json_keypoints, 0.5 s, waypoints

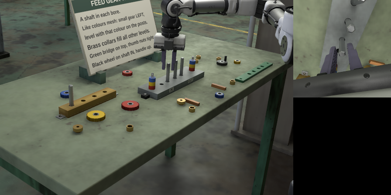R 704 18 906, 0 0 -100, -86 -51 0, 23. Base. Camera -115 1162 1411, 57 -71 -41, -77 -64 4
{"arm": {"points": [704.2, 17.9, 1025.5, 722.6, 28.8, 905.5, 685.3, 6.8, 905.6]}, "base": [0.0, 0.0, 0.000]}

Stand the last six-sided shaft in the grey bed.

{"arm": {"points": [716.2, 65.2, 1077.0, 737.4, 77.5, 957.0, 694.7, 52.7, 957.1]}, "base": [-0.2, 0.1, 0.000]}
